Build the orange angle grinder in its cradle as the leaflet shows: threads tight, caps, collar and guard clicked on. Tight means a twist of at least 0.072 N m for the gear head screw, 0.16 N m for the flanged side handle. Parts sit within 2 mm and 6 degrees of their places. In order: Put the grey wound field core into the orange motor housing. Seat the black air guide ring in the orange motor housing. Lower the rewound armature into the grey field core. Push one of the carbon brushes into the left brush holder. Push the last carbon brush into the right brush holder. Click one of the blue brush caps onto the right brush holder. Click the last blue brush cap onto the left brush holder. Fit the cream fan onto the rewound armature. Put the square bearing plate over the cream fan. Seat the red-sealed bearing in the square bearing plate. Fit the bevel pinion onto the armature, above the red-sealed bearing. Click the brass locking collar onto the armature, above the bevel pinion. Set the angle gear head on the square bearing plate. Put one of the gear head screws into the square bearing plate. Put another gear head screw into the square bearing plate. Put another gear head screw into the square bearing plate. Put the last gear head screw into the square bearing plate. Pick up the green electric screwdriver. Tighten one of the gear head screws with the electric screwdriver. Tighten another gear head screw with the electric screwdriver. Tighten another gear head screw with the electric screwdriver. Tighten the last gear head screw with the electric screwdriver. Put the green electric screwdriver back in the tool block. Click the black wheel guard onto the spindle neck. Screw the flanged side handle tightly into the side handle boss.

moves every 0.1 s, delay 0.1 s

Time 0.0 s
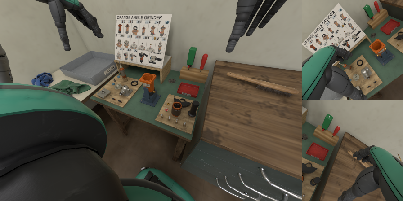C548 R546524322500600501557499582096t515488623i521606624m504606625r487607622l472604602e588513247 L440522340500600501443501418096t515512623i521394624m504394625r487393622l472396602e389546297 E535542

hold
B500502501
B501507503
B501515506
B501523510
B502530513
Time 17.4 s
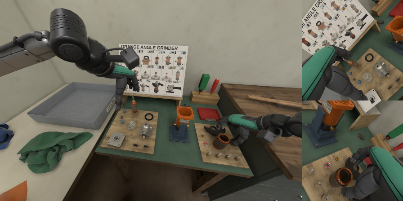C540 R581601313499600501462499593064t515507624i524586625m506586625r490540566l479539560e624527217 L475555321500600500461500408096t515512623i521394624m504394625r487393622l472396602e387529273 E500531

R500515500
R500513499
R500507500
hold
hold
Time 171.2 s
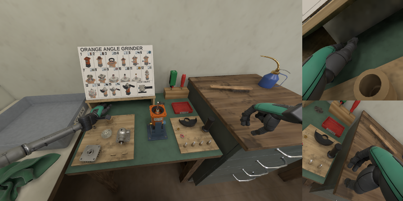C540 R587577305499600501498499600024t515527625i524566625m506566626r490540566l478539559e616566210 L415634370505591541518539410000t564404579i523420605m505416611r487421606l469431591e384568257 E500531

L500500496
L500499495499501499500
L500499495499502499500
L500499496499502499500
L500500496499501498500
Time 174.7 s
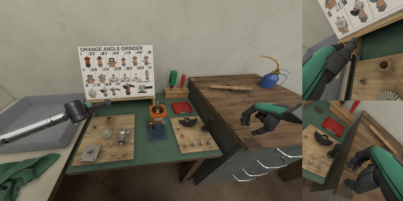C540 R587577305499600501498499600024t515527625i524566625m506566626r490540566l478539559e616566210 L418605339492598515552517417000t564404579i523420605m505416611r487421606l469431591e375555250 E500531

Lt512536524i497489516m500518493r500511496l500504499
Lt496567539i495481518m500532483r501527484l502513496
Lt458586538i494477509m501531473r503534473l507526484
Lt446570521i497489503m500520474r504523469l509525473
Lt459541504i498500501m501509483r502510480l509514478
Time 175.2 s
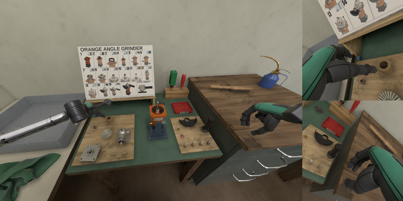C540 R587577305499600501498499600024t515527625i524566625m506566626r490540566l478539559e616566210 L418605340492598515552517417055t538493626i517393623m505453583r490457579l474457575e375555250 E500531

Lt481518497i498501500m501503492l505503488
Lt490508498m500501496r500501495l502500494
Lr500501496l501500496
Lr500500498l500500498
Lr500501499l500500499
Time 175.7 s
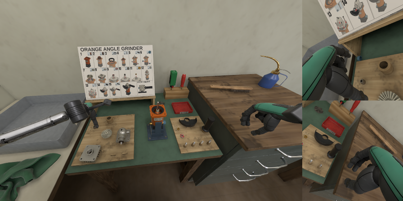C540 R587577305499600501498499600024t515527625i524566625m506566626r490540566l478539559e616566210 L418605340492598515552517417071t516512623i515394623m506456574r490459567l479461560e375555250 E500531

hold
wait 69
L498500501501497498500t500496501i500504501
L496502503503493497500t500489501i500514502
L494503504505490497500t500484501i500518502
L494503504506488496500t500487501i500515501
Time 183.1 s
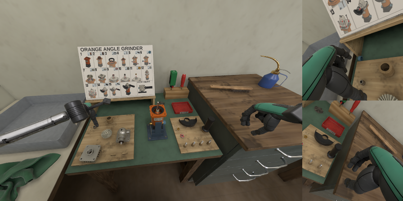C540 R587577305499600501498499600024t515527625i524566625m506566626r490540566l478539559e616566210 L416605341494598519560519422054t516501624i515408625m506456574r490460566l479461560e375556250 E500531

L494503505506487495500t500488500i500512500
L494504504506487495500t500487500i500511500
L494503504506488496500t500488500i500511500
L493503505506488496500t500490500i500512500
L494504505506487496500t500491500i500510500
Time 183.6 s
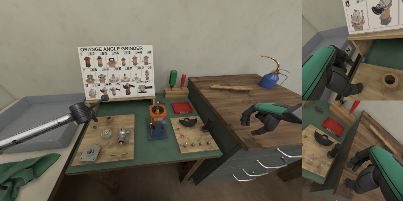C540 R587577305499600501498499600024t515527625i524566625m506566626r490540566l478539559e616566210 L413607343496596528576521439029t516484625i515424626m506456574r490460566l479461560e377559251 E500531

L494504504506487495500t499491500i499506500e504504505
L494503505506488495500t500499499i500504499
L494503505506488496500t500494498i501510498m500500499r500500498l500500499
L494505505505489496500t500500499i500501500m501500500r500499500l501500500
L495504505504491496500t500494499i500504499m500500499r500500499l500500499
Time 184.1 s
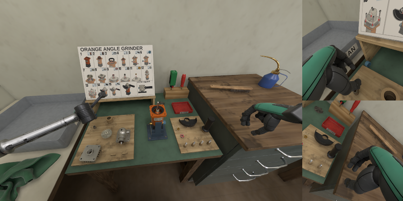C540 R587577305499600501498499600024t515527625i524566625m506566626r490540566l478539559e616566210 L410609346497593537590519460013t515474623i516437625m506456573r490460565l478461559e379562253 E500531

L495505506503493497500t501489498i501508497m500500497r500500497l500500498
L495505506503494497500t501485497i502514496r500500497l501500497
L495505506503494496500t499504501i499495501m500500502r500500502l501500501
L495506506502494496500i498489503m500500502r500500502l500500502
L495506507502495497500t499509503m500500502r500500502
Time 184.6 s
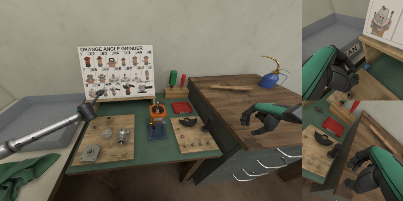C540 R587577305499600501498499600024t515527625i524566625m506566626r490540566l478539559e616566210 L407612350498591542595514473004t515467623i516441623m506456573r490460565l479461558e381564255 E500531

L495506507503495497500m500500501r500500501l500500501
L495506507503494497500
L495505507503494496500
L495505507503494496500
L495506506503494497500
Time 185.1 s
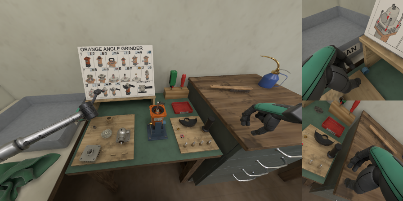C540 R587577305499600501498499600024t515527625i524566625m506566626r490540566l478539559e616566210 L404615354500588547598509484013t515473625i515434625m506456574r490460566l479461560e383567256 E500531

L495506507503494497500
L495505507503495497500
L495505507503495496500
L495506506502494496500
L495506506502494497500
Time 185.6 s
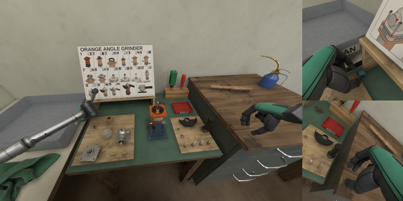C540 R587577305499600501498499600024t515527625i524566625m506566626r490540566l478539559e616566210 L402618358500586551600503495013t515473625i515434625m506456574r490460566l479461560e386569258 E500531

L496504506502495498500
L497502503502497499500
hold
L500500500
hold
hold
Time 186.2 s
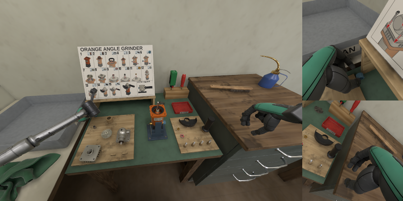C540 R587577305499600501498499600024t515527625i524566625m506566626r490540566l478539559e616566210 L400620360499584554600500501013t515473625i515434625m506456574r490460566l479461560e388571259 E500531

L501502501
L501504502500501499500e500498502
L501504502
L500503502500501500500
L501504502
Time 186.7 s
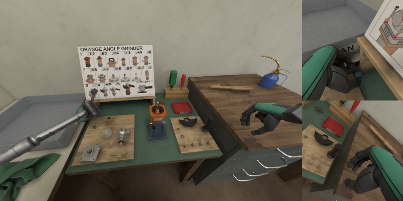C540 R587577305499600501498499600024t515527625i524566625m506566626r490540566l478539559e616566210 L400621361501584554600499500013t515473625i515434625m506456574r490460566l479461560e388570260 E500531

L500505502
L500504502
L500504502500501500500
L500504502
L500504501
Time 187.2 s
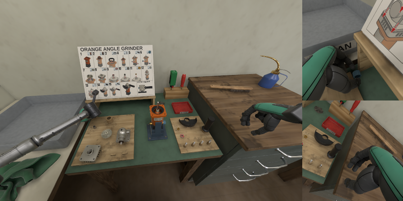C540 R587577305499600501498499600024t515527625i524566625m506566626r490540566l478539559e616566210 L401624362501585553600500499013t515473625i515434625m506456574r490460566l479461560e389571261 E500531

L500503501
L501503501
L501502501
hold
hold
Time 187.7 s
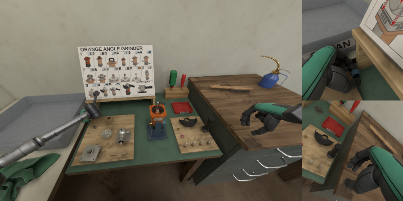C540 R587577305499600501498499600024t515527625i524566625m506566626r490540566l478539559e616566210 L401626362501585553600499499013t515473625i515434625m506456574r490460566l479461560e390572261 E500531

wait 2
Lt500493499i500504500
hold
Lt500494500i500504500
Lt500497500i500504500
Lt500497500i500504500
Lt500496500i501505500
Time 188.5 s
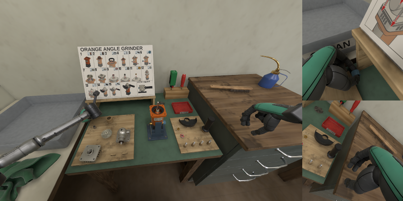C540 R587577305499600501498499600024t515527625i524566625m506566626r490540566l478539559e616566210 L401625362501585553600499499003t515466624i515439625m506456574r490460566l479461560e390572261 E500531

Lt500499500i500501500
Lt501494498i501506498m500500499r500500499l500500499
Lt501493498i501507498m500500497r500500497l501500497
hold
Lm500500497r500500497l501500497
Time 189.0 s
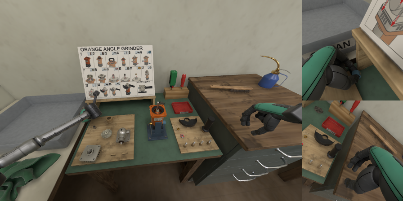C540 R587577305499600501498499600024t515527625i524566625m506566626r490540566l478539559e616566210 L401625362501585553600499499000t515463624i516443625m506456572r490460564l479461558e390572261 E500531

Li501506498m500500497r500500497
Lm500500497r500500497l500500498
Lm500500497r500500497l500500498
hold
L502497500m500500497r500499498l500499498
L505491500
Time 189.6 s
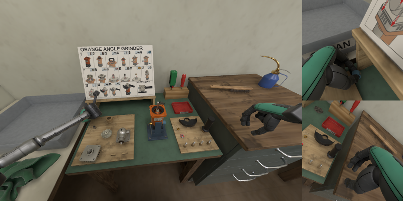C540 R587577305499600501498499600024t515527625i524566625m506566626r490540566l478539559e616566210 L401625362501585553600500499000t515463624i516443625m506456567r490460559l479461554e390572261 E500531

L509487497500501501500
L513485492499504503500m500500499r499499499l500499499
L517483488499507504500
L522480485498510506500
L523482486497512507500
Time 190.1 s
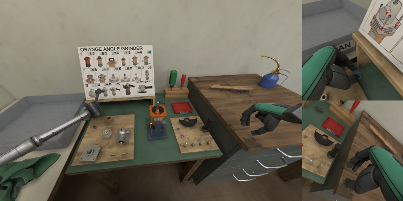C540 R587577305499600501498499600024t515527625i524566625m506566626r490540566l478539559e616566210 L408618359501585552600504491000t515463624i516443625m507456565r490459558l478459552e387570260 E500531

L522486490497514508500
L520492493497515508500e495493499
L520495495497516508500e496493500
L519495496497516508500
L518495496497516508500
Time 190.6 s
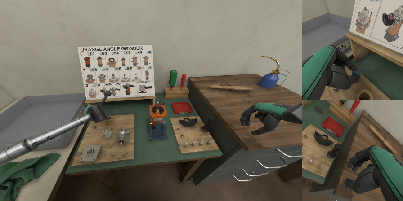C540 R587577305499600501498499600024t515527625i524566625m506566626r490540566l478539559e616566210 L418613354501588548593516467000t515463624i516443625m507456565r490459558l478459552e386568259 E500531

L518496497497516508500
L519497497497516508500
L519498498497516507500
L517500499497516507500
L516501500497517507500
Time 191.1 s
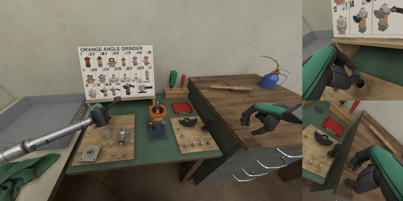C540 R587577305499600501498499600024t515527625i524566625m506566626r490540566l478539559e616566210 L428611352501591542576526440000t515463624i516443625m507456565r490459558l478459552e385566259 E500531

L516502500497517506500
L516504500497516506500
L515504501497516506500e498494502
L515503501497517506500
L515503501497517506500
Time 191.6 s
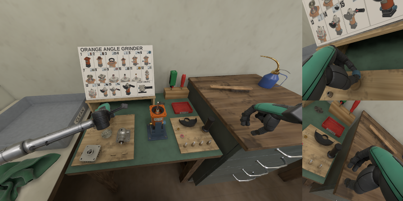C540 R587577305499600501498499600024t515527625i524566625m506566626r490540566l478539559e616566210 L438613352502594535547530417000t515463624i516443625m507456565r490459558l478459552e384564260 E500531

L516504501497517506500
L516504502497517506500
L516505503497517505500
L517506504497516505500
L516507505497515504500
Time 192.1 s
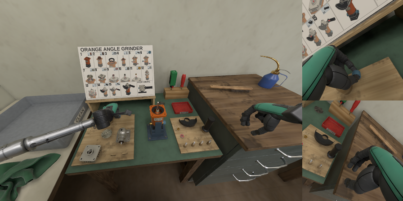C540 R587577305499600501498499600024t515527625i524566625m506566626r490540566l478539559e616566210 L446615353501595530519529406000t515463624i516443625m507456565r490459558l478459552e385563261 E500531

L513507505498513503500
L509509503499510502500
L505514501499505501500
L502513500499502501500
L501506500
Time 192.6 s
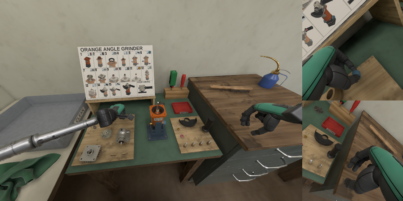C540 R587577305499600501498499600024t515527625i524566625m506566626r490540566l478539559e616566210 L452621355502597526498526403000t515463624i516443625m507456565r490459558l478459552e387564264 E500531

L500501500
hold
hold
L499501500
L500502500
L500503500
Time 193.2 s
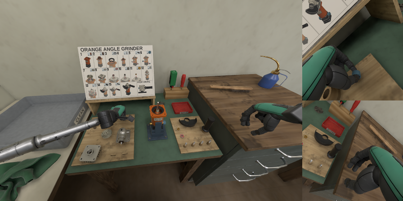C540 R587577305499600501498499600024t515527625i524566625m506566626r490540566l478539559e616566210 L452623355501597525497526403000t515463624i516443625m507456565r490459558l478459552e387565264 E500531

hold
L500501499
L500501499
Lt500497499i500503499
L500501500t499500500i500501500e499497502
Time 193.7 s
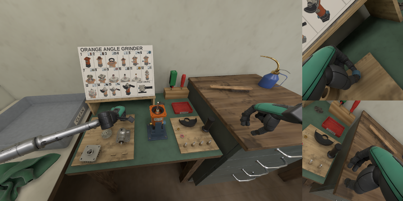C540 R587577305499600501498499600024t515527625i524566625m506566626r490540566l478539559e616566210 L452624355501597526497526403000t515463624i516443625m507456565r490459558l478459552e388565264 E500531

Lt500501500i500499500
L500500500t500502500i500498500
Lt501503500i500497500
L500499500i500497500
Lt500509500i499492500m500501503r500500502l500501502
